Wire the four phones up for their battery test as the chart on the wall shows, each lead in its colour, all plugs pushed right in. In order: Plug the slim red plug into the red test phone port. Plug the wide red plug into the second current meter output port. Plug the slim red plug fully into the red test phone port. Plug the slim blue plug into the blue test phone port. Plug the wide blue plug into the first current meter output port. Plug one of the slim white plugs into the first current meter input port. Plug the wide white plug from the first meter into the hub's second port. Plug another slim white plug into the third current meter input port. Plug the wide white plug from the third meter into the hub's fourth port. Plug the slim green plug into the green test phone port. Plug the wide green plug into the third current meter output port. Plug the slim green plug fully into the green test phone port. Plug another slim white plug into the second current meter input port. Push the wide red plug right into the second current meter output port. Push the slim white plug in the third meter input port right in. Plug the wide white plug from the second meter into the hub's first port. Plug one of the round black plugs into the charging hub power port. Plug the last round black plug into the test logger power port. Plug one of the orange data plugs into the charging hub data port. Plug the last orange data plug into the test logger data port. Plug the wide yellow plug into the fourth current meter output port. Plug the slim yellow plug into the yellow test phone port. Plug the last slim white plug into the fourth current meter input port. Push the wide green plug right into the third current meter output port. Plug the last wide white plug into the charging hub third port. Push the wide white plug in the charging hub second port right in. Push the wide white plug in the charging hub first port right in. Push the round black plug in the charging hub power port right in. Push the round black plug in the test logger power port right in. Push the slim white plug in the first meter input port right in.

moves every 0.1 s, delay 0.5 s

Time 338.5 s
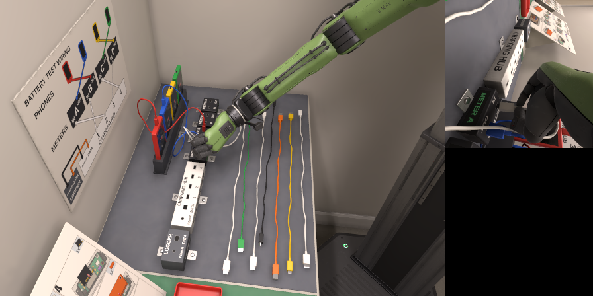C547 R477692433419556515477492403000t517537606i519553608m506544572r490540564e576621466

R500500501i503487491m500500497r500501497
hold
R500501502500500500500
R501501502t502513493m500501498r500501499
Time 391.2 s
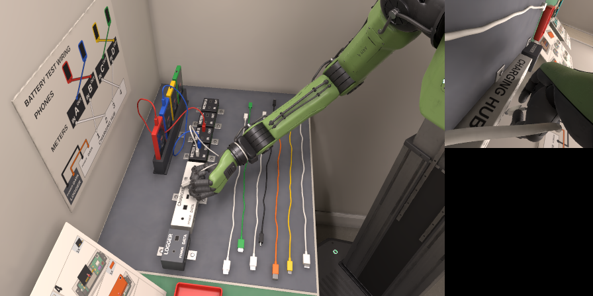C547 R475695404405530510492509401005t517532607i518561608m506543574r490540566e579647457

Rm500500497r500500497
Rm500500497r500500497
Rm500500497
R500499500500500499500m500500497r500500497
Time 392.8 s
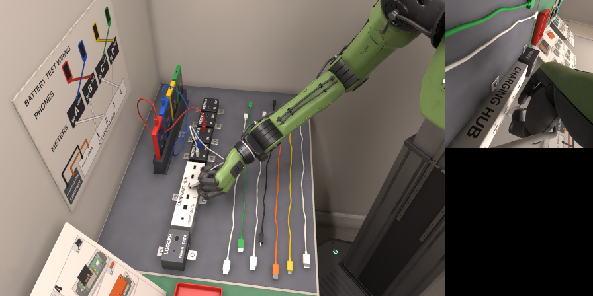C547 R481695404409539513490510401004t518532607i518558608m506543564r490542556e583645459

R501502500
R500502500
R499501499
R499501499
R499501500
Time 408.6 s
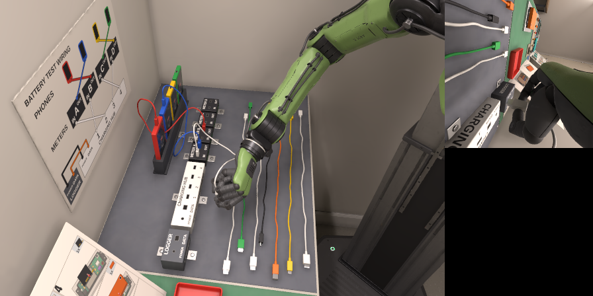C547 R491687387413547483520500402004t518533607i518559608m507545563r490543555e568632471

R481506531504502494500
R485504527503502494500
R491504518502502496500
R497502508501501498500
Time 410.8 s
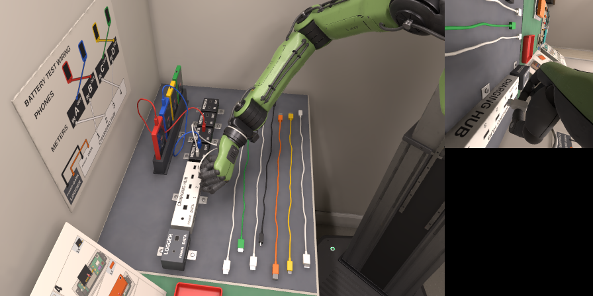C547 R481692402417555490514503401004t518533607i518559608m507545563r490543555e559622475

R491500501499501502500
R493500501
R495500500500501501500
R497500500
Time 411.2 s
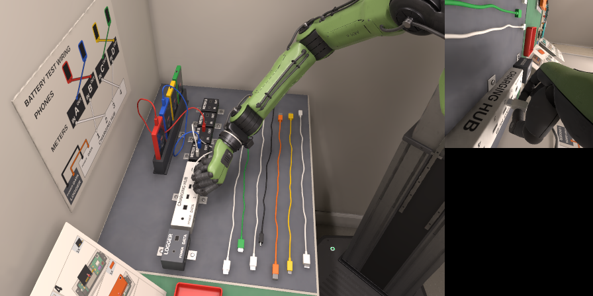C547 R477695403415551491511501401004t518533607i518559608m507545563r490543555e561628471

hold
hold
hold
hold
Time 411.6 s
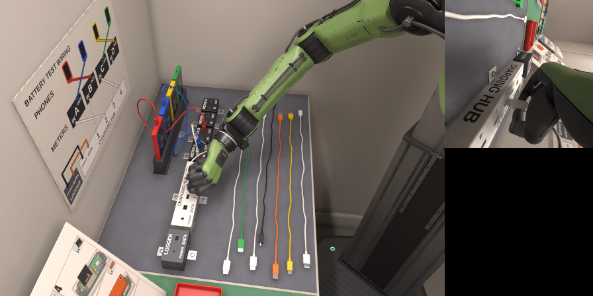C547 R473695404414549491510500401004t518533607i518559608m507545563r490543555e560629469

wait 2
R500501499
hold
R498501499499500501500
R497501499
R498501500500501500500
hold
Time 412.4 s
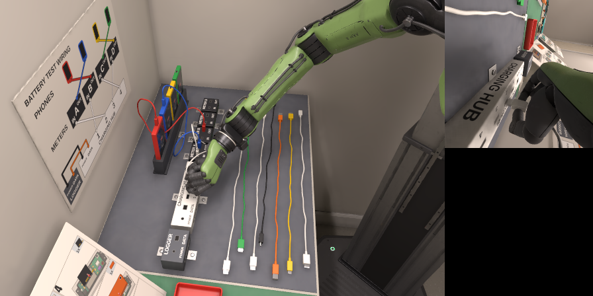C547 R473695404413549492510500400004t518533607i518559608m507545563r490543555e560630469

R503500501500500499500
R506501502500499499500
hold
hold
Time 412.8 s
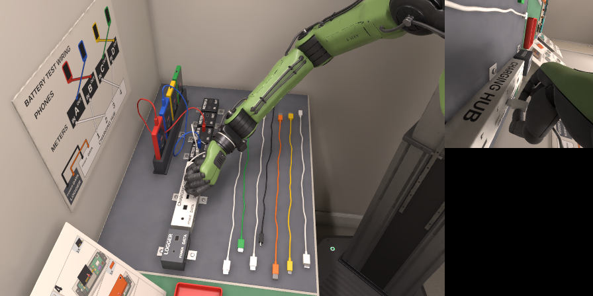C547 R472695403413548491509499400004t518533607i518559608m507545563r490543555e560631468

R499501500
R497502500500501501500
hold
R500503501
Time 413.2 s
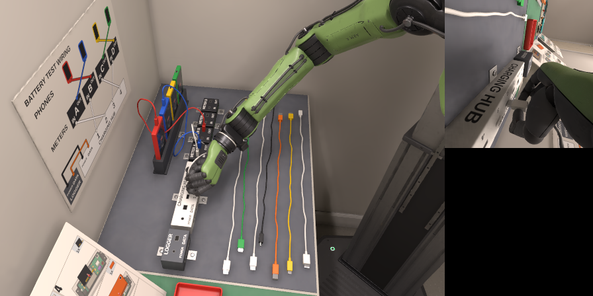C547 R473695404413549491510499400004t517533606i518559608m507545563r490543555e560630469

hold
R501503501
hold
hold
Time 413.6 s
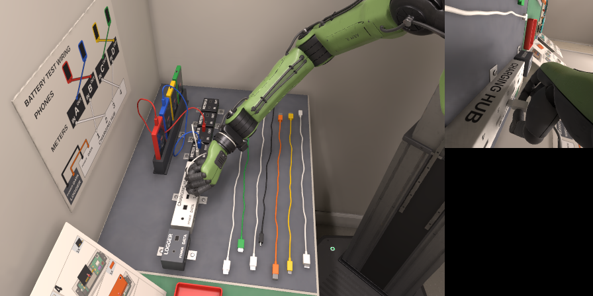C547 R472695404413548491509499400004t517533606i518559608m507545563r490543555e560631468

R500501501
R500499501500500499500
R501499501
R501499501500500499500
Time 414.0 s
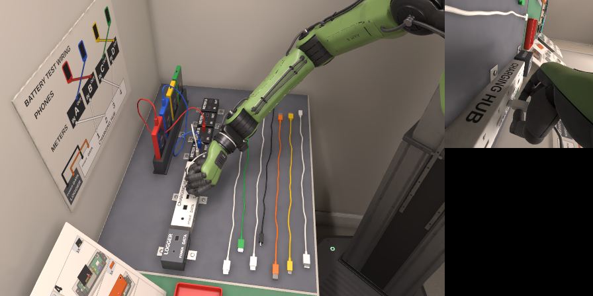C547 R473696404413548491509499400004t517533606i518559608m507545563r490543555e560631468

R501500501
hold
R500501499
R499501499500500501500
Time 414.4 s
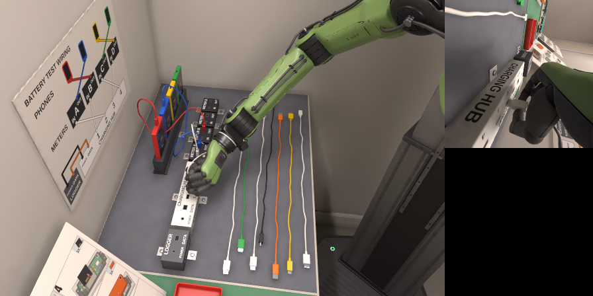C547 R473695404413549491510499400004t517533607i518559608m507545563r490543555e560631468

R500501500
R501501501500500499500
hold
R500501501501500500500
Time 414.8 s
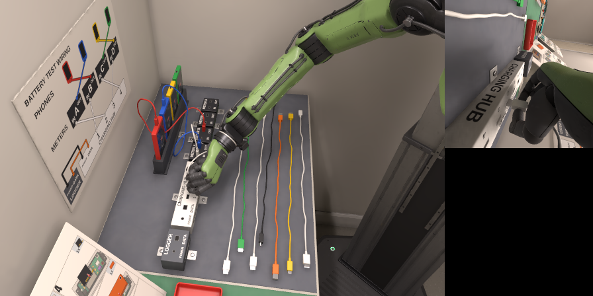C547 R473695404414550491509499400004t518533607i518559608m507545563r490543555e560630469

hold
R500502500500500501500
hold
R500502501
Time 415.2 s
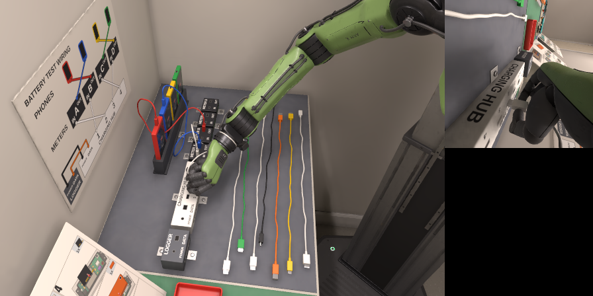C547 R473696404414550491509499400004t517533607i518559608m507545563r490543555e560630469

R500502501
hold
hold
Rt503513493i503487492m500500501r500500501
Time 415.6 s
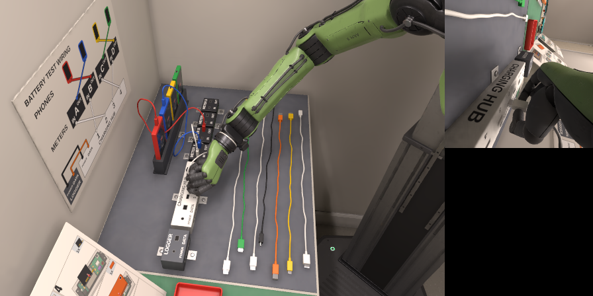C547 R473696404413549491510499400004t517533606i518559608m507545563r490543555e560630469

Rt504519489i504482488
Rt504520489
Ri504481488m500500499
Rr500500499
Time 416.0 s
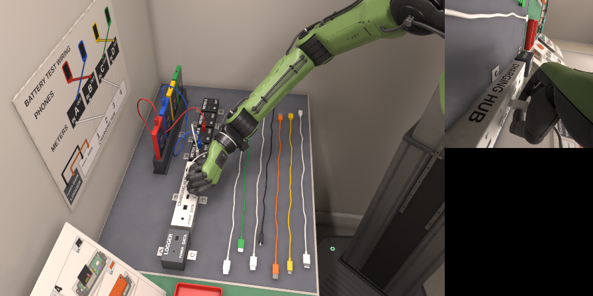C547 R473696404413549491510499400004t517533606i518559608m507545563r490543555e560631468

hold
hold
R500502501
R500503501
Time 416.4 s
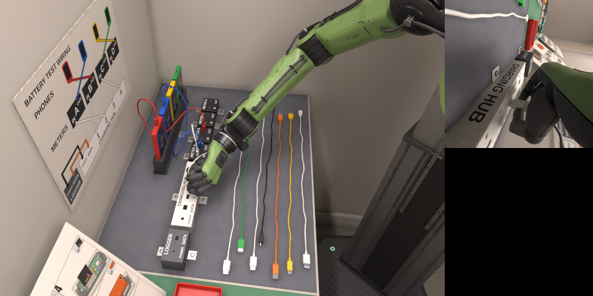C547 R473696404413549491510499400003t518534606i518559607m507545564r490543556e560631468

hold
R500504502
R500504503
R499505503
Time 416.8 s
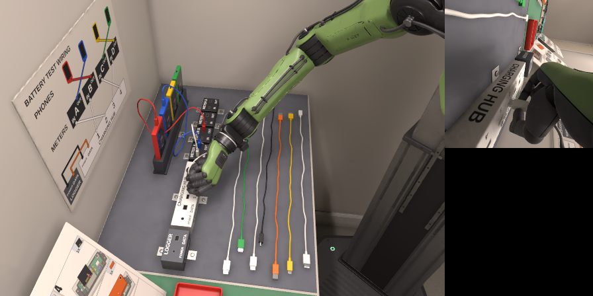C547 R473696404413549491510499400003t517534606i519559607m507545563r490543555e560631468

R499505503501500501500
R500505502
R501505502
R501506503
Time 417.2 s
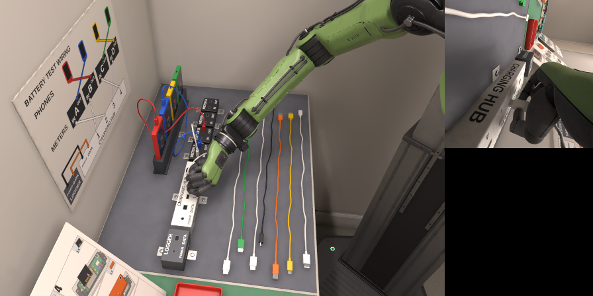C547 R473696404413549491509499400003t517534606i519559607m507545563r490543555e560631468

R500506504
R500506504
R500507504
hold
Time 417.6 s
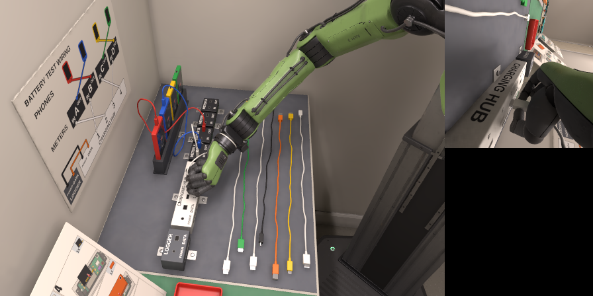C547 R473696404413548491510500400003t517534606i518559607m507545563r490543555e561632468

hold
hold
R500507504
R500508505
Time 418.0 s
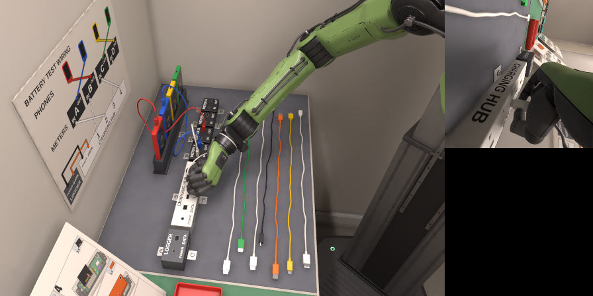C547 R473697404412548491510499400003t517534605i518559607m507545563r490543555e561632467

hold
R501508506
R500509507
R500509507501501500500
R500509506t504519489
R500509505
